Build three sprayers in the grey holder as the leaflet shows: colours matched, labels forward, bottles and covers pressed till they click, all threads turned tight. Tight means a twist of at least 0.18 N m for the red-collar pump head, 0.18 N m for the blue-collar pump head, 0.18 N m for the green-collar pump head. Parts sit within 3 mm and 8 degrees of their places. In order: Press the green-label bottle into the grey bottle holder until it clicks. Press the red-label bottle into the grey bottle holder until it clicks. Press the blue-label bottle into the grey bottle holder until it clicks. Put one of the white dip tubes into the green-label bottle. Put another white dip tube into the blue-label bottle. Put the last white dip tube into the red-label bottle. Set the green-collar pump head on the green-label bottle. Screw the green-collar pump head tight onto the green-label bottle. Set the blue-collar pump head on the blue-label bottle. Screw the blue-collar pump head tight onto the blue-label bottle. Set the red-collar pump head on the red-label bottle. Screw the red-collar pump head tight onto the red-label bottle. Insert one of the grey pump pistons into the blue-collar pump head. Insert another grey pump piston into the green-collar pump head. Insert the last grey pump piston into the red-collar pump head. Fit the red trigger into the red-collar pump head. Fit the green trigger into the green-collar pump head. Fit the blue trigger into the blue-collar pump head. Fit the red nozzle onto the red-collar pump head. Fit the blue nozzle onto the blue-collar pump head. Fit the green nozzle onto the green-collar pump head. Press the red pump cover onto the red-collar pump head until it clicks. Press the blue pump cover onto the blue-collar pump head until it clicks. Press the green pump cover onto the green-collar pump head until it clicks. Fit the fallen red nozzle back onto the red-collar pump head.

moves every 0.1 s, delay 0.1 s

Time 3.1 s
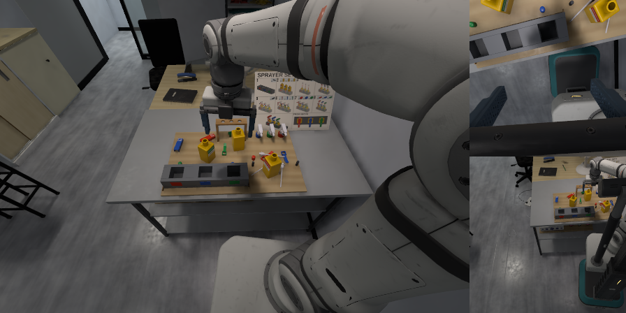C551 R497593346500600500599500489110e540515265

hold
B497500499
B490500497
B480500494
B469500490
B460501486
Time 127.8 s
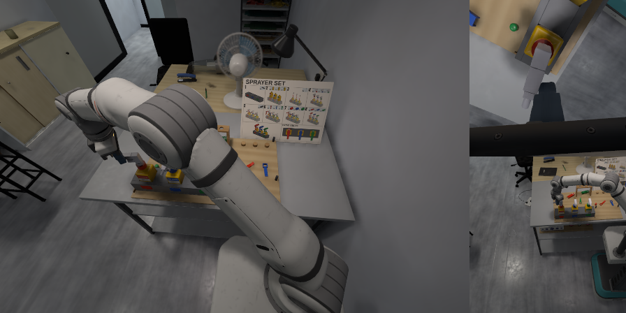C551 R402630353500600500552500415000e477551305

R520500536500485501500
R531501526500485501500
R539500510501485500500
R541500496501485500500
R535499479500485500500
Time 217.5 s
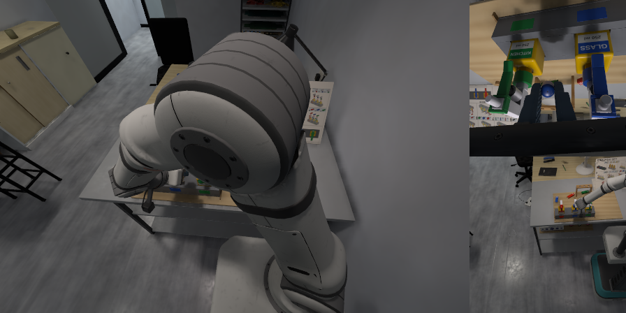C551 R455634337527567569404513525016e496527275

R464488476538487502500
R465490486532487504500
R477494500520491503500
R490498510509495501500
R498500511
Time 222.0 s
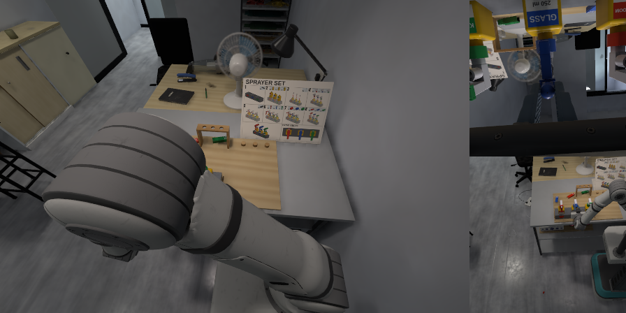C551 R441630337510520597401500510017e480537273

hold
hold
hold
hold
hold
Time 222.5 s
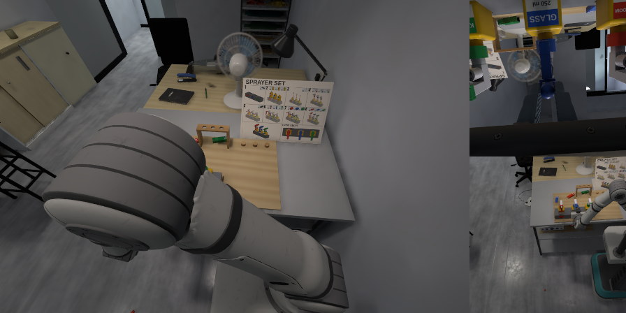C551 R441630337510520597401500510017e480537273

hold
hold
hold
hold
hold
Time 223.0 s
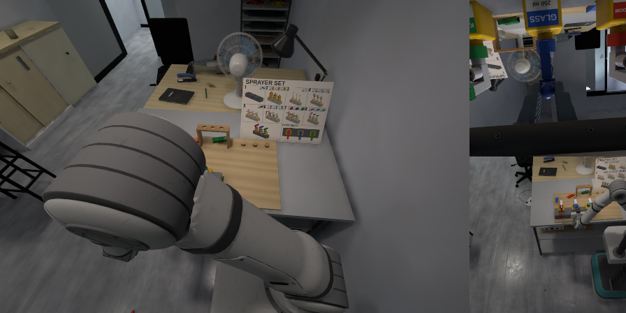C551 R441630337510520597401500510017e480537273

R500500500500500500510
hold
hold
hold
hold
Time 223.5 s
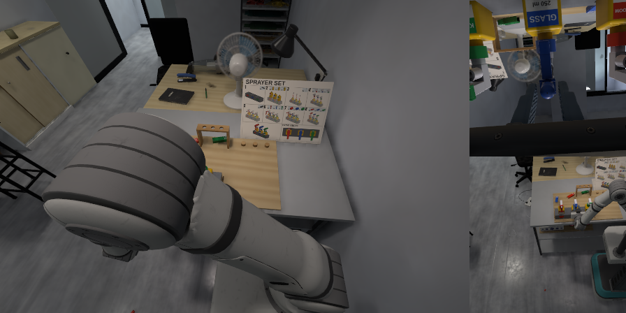C551 R441630337510520597401500510027e480537273

hold
hold
R500500495
R500500490
R498501486498501501500
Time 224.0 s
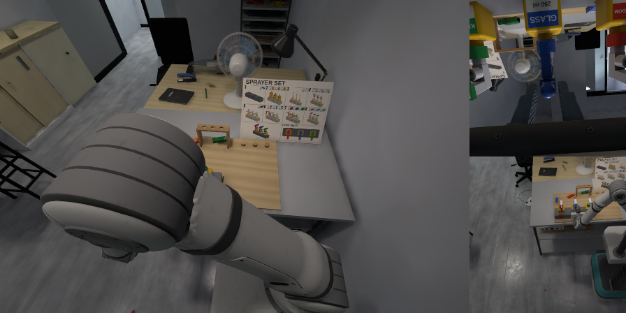C551 R441630335510520597401500510027e480537272

R497503485496503501500
R495507490491505503500
R493511495486507504500
R489515501478510507500
R483517505471512509500
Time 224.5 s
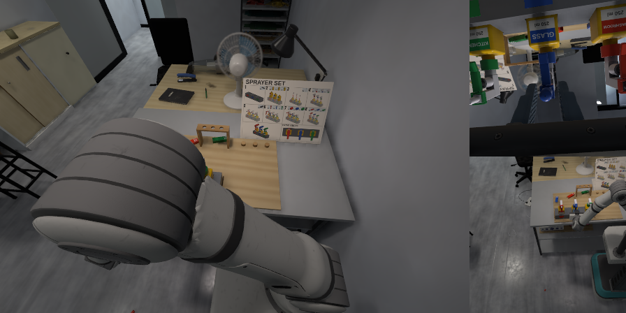C551 R438634331518540590402497521027e481536271

R478514518463514512500
R476510532458514513500
R482505548458512512500
R490504557460509511500
R493511560462505511500
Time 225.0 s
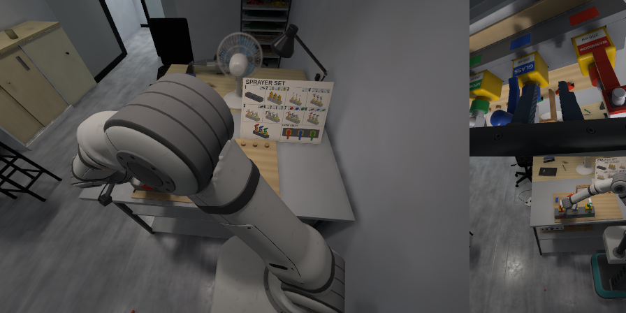C551 R429639349519590539410500544027e487536290

R489520559463501512500
R479532551467497513500
R470540542472495514500
R468547529479494513500
R471549518485494510500
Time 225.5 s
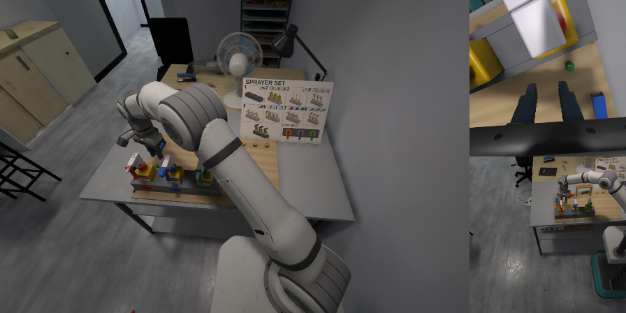C551 R418655374498599488408503539027e481561321

R480542506492495506500
R489530498497497503500
R496515496
hold
hold
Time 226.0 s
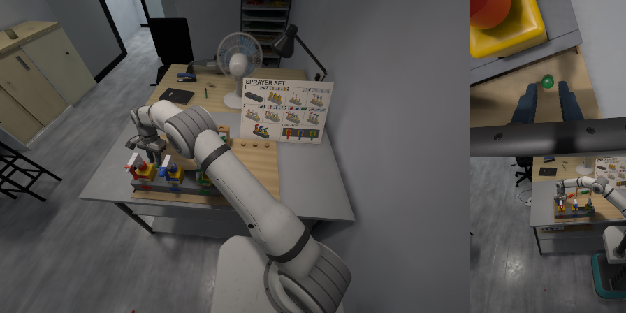C551 R412668376492598480406500535027e477574327

hold
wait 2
R500505498
R499511497
R499514496
R499512497
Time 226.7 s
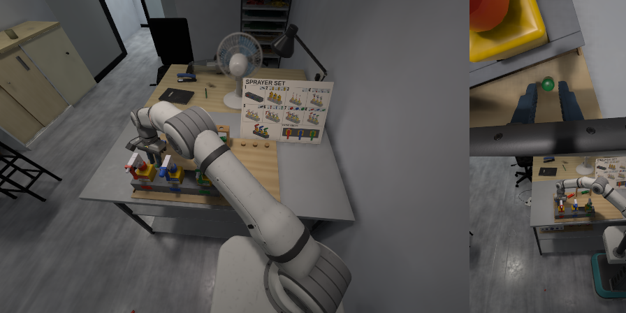C551 R412671375493598480406500535027e476575327

R500507498501500500500
hold
hold
R500499500500500500473
hold
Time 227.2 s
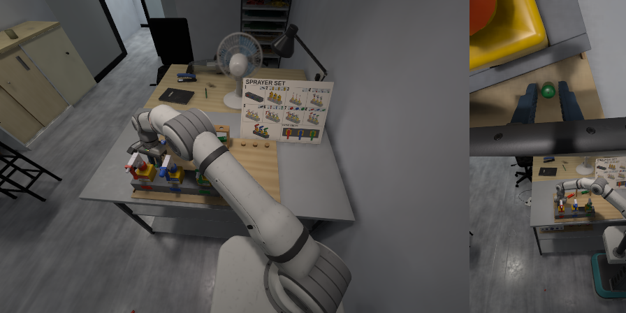C551 R412673374493598481406500535027e476575327

hold
hold
hold
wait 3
R501490501
R503479502502501499500
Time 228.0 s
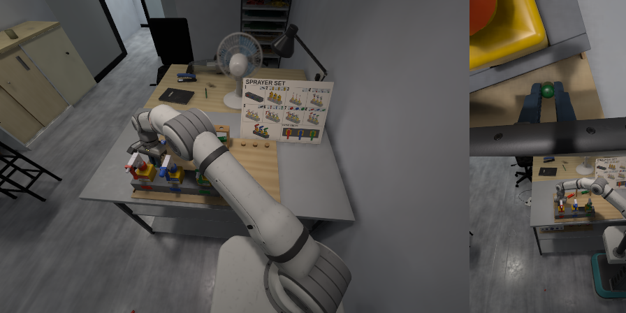C551 R412673374493598481406500535016e476575327

R513465501507502494500
R525458498513502489500
R537452494520503484500
R546450491526504482500
R549449488529504482500
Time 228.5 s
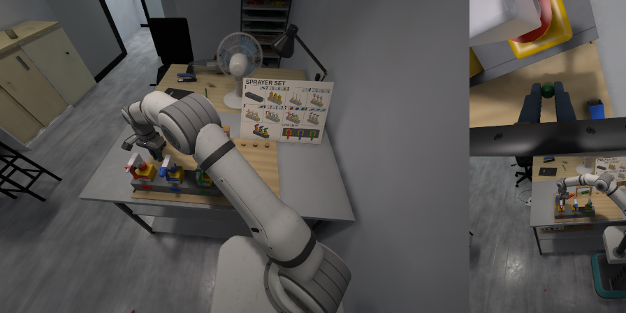C551 R423654373509600502408507539016e482553314

R550450486530504483500
R549452481531504484500
R546454474532503485500
R540460463533498486500
R533469453534494487500
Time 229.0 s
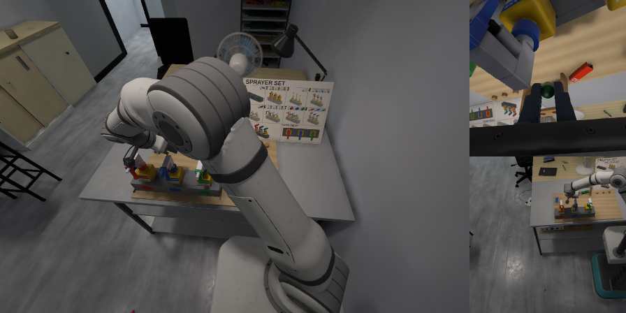C551 R448630363535579550413508549016e494532290

R525482445533489489500
R520493442530485491500
R521504442526482493500
R525510446522480495500
R529514456518481497500
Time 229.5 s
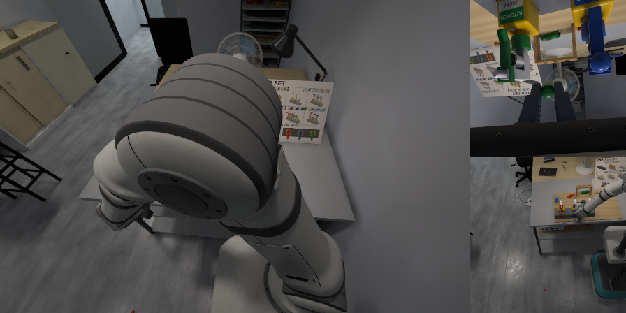C551 R460625335527537589404501529016e495527271

R530515470513484498500
R522511490507490499500
R512505506503495499500
R505502510
hold
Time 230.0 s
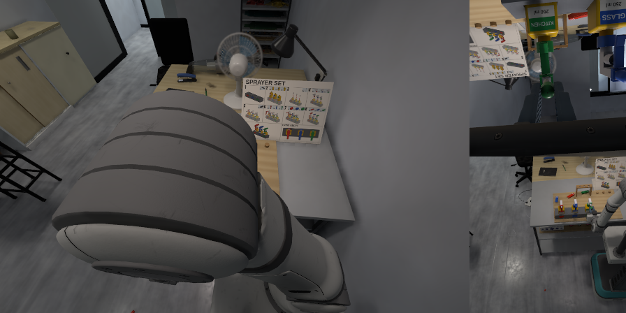C551 R470630327509521597400500509016e491529267

hold
hold
R500499503500500500509
R501498505501499500500
R501500506501499500509
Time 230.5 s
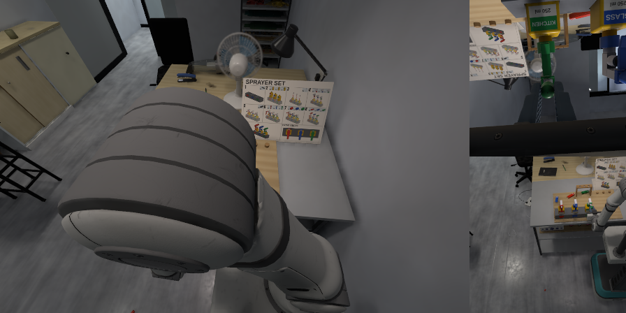C551 R470630328509521597400500509017e492529268

R501502504500500500509
R500502503
R500501502500500500509
R500500503
R500500504
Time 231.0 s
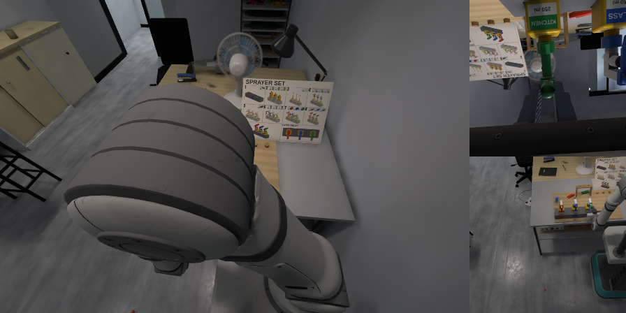C551 R471630330508520598400500508017e491529269

hold
R501499501
hold
hold
R500500502
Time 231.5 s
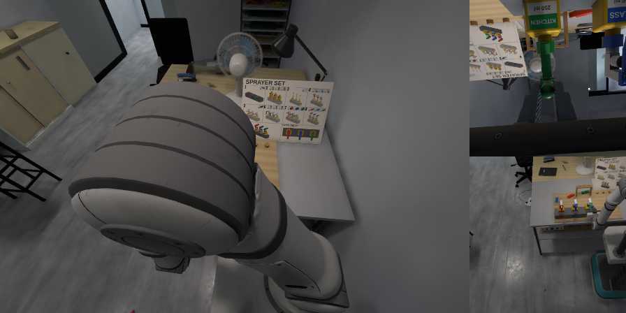C551 R471630331508520598400500508017e491529270

R500500504
R500500506
R501500507
R501500507500500500509
R501500508
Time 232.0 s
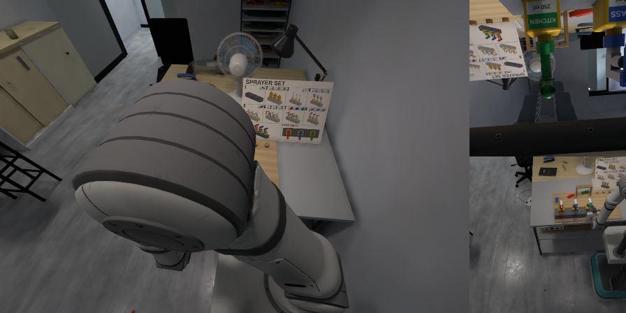C551 R471630333508520598400500508017e491529272

R501500507500500500509
hold
hold
hold
hold
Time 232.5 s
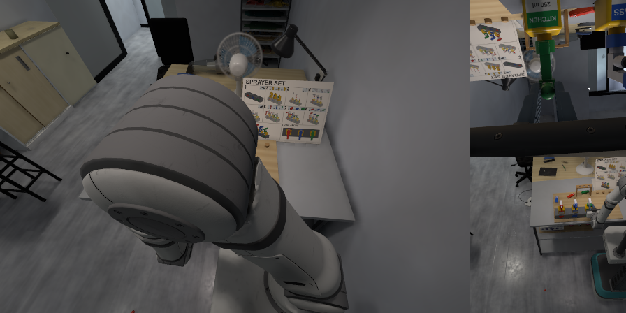C551 R471630334508520598400500508017e492529272

hold
hold
hold
hold
R500500500500500500510
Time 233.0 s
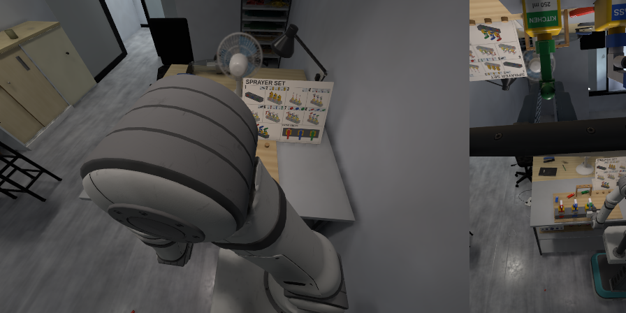C551 R471630334508520598400500508017e492529272

hold
hold
hold
hold
hold
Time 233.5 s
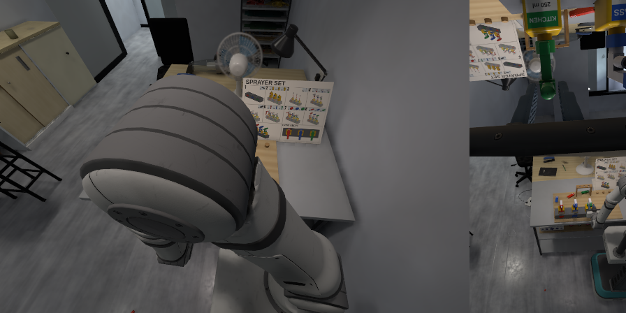C551 R471630334508520598400500508027e492529272

hold
hold
hold
hold
hold
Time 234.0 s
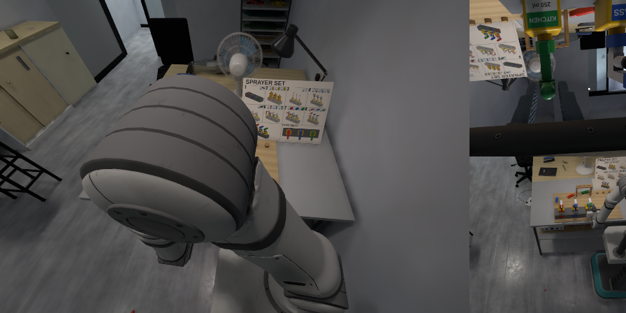C551 R471630334508520598400500508027e492529272

hold
hold
hold
hold
hold
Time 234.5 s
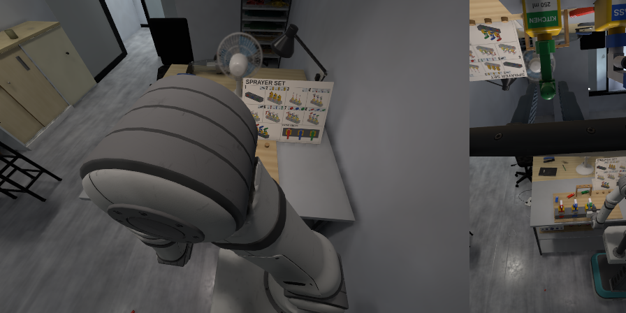C551 R471630334508520598400500508027e492529272

hold
hold
hold
R500500499
R500500495
R499499490
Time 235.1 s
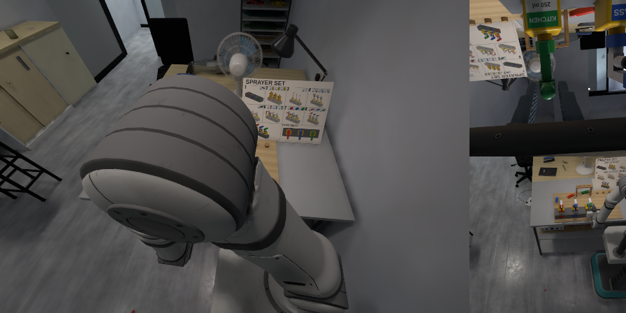C551 R471630334508520598400500508027e491529272

R498497484501502502500
R498495483502505504500
R497491488503510508500
R497487496504515512500
R497483504506522517500
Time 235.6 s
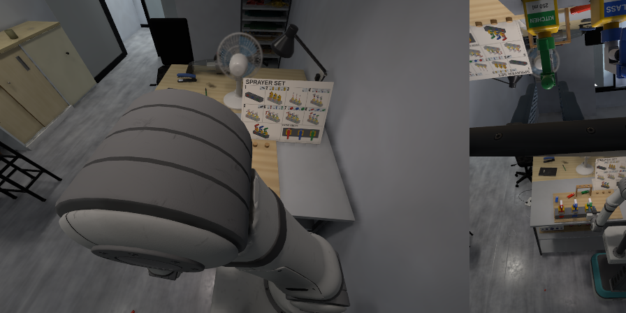C551 R470627328516518597402492518027e491529268

R497481509508528522503
R497481513508534526500
R497484515508537530500
R495489519508539532500
R493495523508539532500
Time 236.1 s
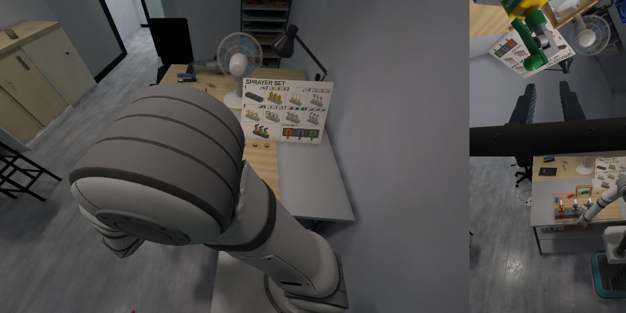C551 R468619333558523579438450560030e488532276

R491502530508537533500
R489508535509536534500
R487512541511535534503
R486516545512535533500
R487520548513536532500
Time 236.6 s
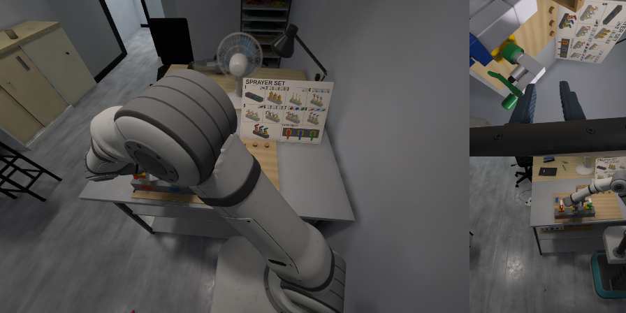C551 R463622350575554539521426564033e486538293

R487523550514538531500
R486527549514539529500
R485531547513540527500
R485534545512542525500
R484537544511543524500
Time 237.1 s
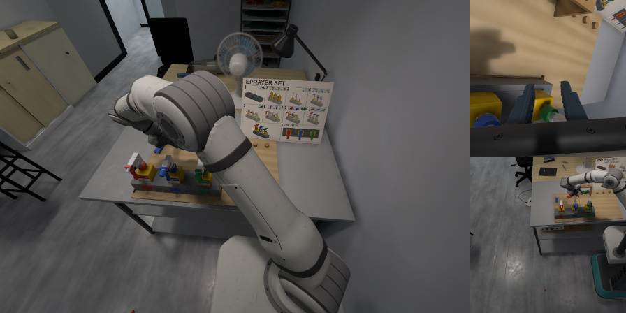C551 R456635374555583509583444508033e486550314

R482538544511543523500
R480538544511543522500
R480537545510544522500
R481537546510543522500
R485536542508538519500
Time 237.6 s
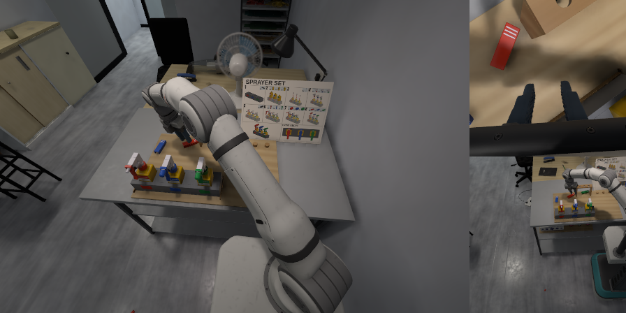C551 R447653398519598496574483435033e489566332

R488535534506530515500
R493531521504518509500
R496525509502508505500
R498514501501502502500
hold
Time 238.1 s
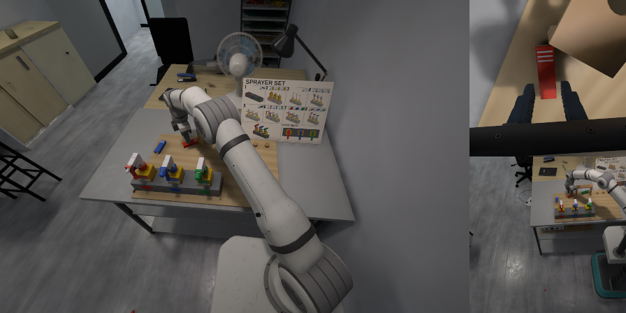C551 R442668410500600500545500411033e491576339

hold
hold
hold
hold
R500506500
R500512500
